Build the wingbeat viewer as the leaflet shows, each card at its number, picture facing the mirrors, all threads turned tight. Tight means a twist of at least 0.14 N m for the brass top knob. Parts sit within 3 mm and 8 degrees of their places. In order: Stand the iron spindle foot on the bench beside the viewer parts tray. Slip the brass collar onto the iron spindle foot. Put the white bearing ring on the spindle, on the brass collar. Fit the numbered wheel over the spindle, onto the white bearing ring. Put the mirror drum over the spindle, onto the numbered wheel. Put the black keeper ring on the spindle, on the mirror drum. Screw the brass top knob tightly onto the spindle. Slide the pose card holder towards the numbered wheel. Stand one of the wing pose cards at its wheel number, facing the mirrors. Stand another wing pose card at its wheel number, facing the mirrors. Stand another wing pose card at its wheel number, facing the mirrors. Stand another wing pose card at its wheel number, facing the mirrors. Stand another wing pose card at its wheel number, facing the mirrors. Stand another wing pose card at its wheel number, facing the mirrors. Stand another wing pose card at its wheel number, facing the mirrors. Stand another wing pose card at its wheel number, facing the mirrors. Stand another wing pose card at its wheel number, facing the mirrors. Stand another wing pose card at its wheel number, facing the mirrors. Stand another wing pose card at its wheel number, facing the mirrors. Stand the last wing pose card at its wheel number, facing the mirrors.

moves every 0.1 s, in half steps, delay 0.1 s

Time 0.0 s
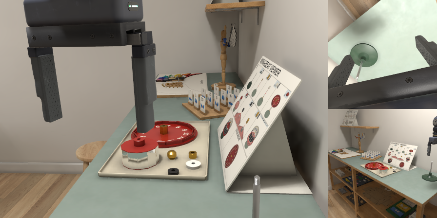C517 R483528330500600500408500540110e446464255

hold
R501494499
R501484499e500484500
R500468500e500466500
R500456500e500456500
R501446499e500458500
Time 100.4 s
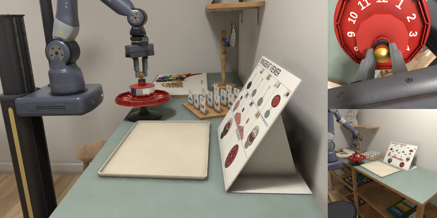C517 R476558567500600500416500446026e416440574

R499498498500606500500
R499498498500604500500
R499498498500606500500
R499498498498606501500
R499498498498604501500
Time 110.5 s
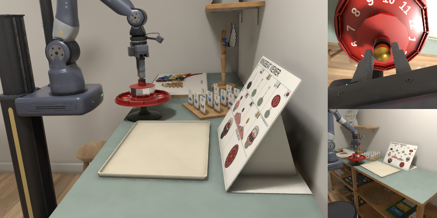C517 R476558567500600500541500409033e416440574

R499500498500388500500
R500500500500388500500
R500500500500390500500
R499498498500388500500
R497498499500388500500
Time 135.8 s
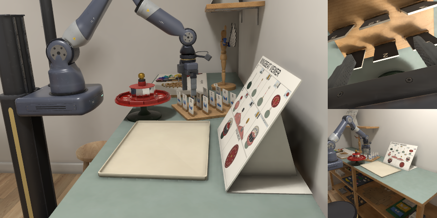C517 R525579577500600500527500404104e461465576

hold
hold
hold
R497498499500492500460
R498498497500482500460
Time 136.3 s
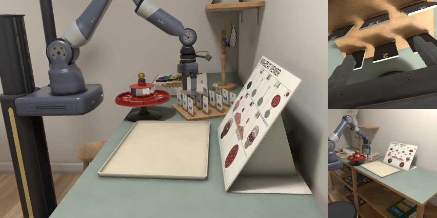C517 R525579577500600500527500404104e461465576

R498498497500474500460
R499496494500468500460
R499496494500464500460
R499496494500462500460
R497496495500460500460
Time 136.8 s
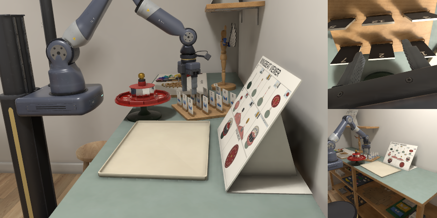C517 R525579576500600500550500413063e461465576

R496496493500462500466
R498496492500462500500
R499496494500464500500
R499496494500462500500
R499496494500462500500
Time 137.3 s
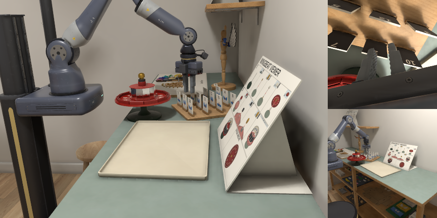C517 R525578574500600500580500440020e461465575

R499496494502462499500
R497496495502462499500
R496496493500462500500
R498496492500462500500
R498496492500462500500
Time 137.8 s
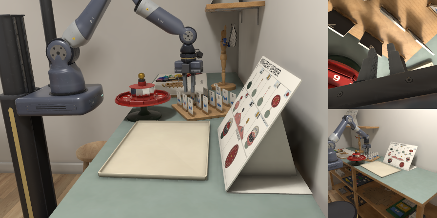C517 R525577573500600500596500472020e460464574

R499496494500462500500
R497498495500464500500
R497498495500464500500
R499496494500462500500
R499496494500462500500
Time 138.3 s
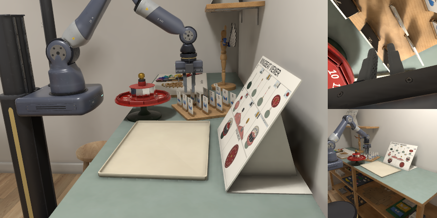C517 R525577571500600500600500504020e460464573

R498496492500462500500
R496496493500462500500
R497496495500462500500
R499496494500462500500
R499496494500462500500
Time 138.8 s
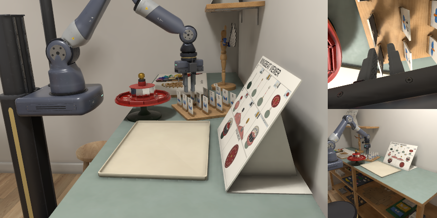C517 R525576570500600500592500539020e460464573

R499496494500464500500
R498496492500464500500
R498496492500462500500
R497496495500462500500
R497496495500462500500
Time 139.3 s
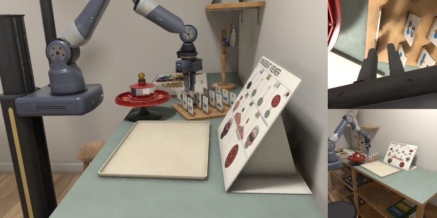C517 R525576568500600500573500569020e460464572

R499498494500462500500
R498498492500462500500
R499496494500464500500
R497496495502462499500
R497496495502462499500
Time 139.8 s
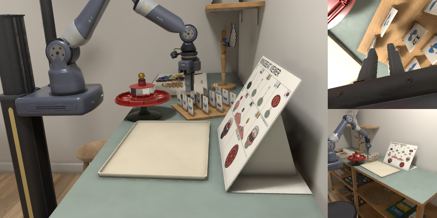C517 R525575567500600500541500591020e459464571

R498496492500462500500
R499496494500462500500
R499496494500462500500
R499496494500462500500
R498496492500462500500
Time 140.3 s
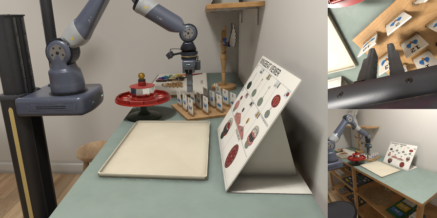C517 R525574565500600500505500600020e459463570

R496496493500464500500
R497496495500464500500
R497496495500462500500
R499496494500462500500
R499496494500462500500
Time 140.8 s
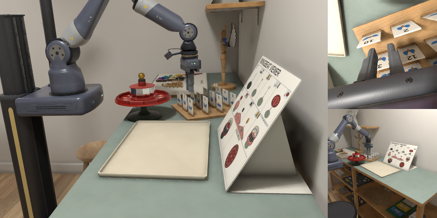C517 R525574564500600500473500596020e459463570

R499496494500462500500
R499496494500462500500
R499496494499464498500
R499496494499462498500
R496496493500462500500
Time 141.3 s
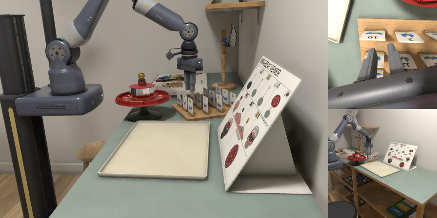C517 R525573562500600500441500581020e459463569

R496496493500462500500
R499496494500462500500
R499496494500462500500
R499496494500462500500
R498496492500462500500
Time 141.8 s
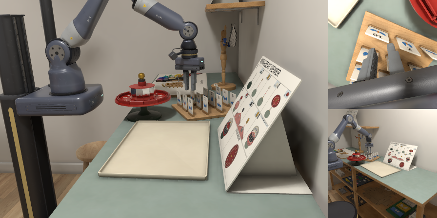C517 R525572561500600500416500555020e458463568

R498496492500464500500
R497496495500462500500
R498496497500464500500
R498498497500478500500
hold
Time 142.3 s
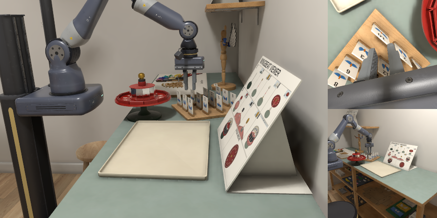C517 R525572559500600500403500523020e458463568

hold
hold
R498498497500484500500
R497496495500468500500
R499496494502464499500
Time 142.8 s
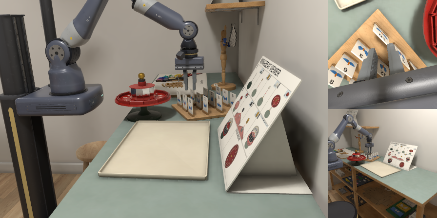C517 R525572559500600500401500514020e458463568

R499496494502462499500
R499496494500462500500
R497498495500466500500
R497508495500476500500
R496518497500486500500
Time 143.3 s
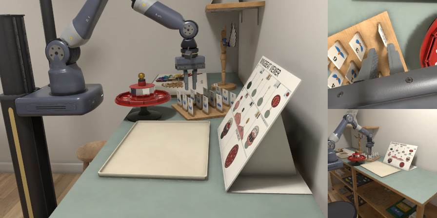C517 R525571557500600500402500478020e458463567

R497514499
R497504499500498500500
hold
hold
R495512498
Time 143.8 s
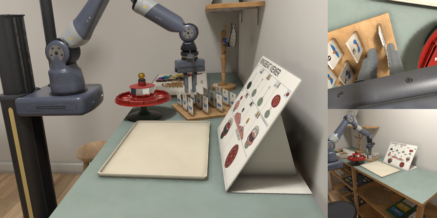C517 R525574557500600500404500473020e459464566

R490526499
R490538499
R490544499
R493538499
R496530500
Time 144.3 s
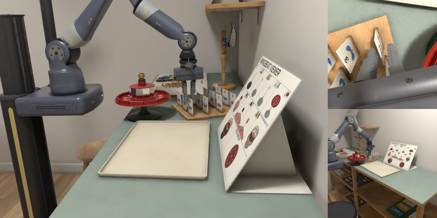C517 R523583557500600500404500473020e461466566

R500514500
hold
R497498499
R497498499499500498480
hold
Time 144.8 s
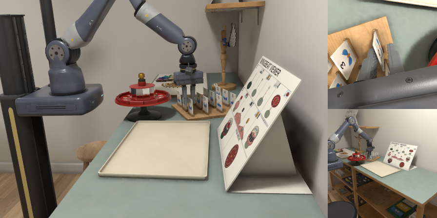C517 R523586557500600500404500474017e463468566

R498498501500500500500
hold
hold
hold
R497482499
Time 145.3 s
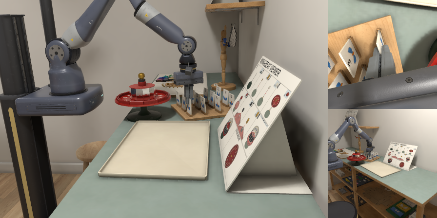C517 R523586557500600500404500474002e463468566

R496460500
R488438502500506500500
R475426505500514500500
R458428512500522500500
R445436517500528500500
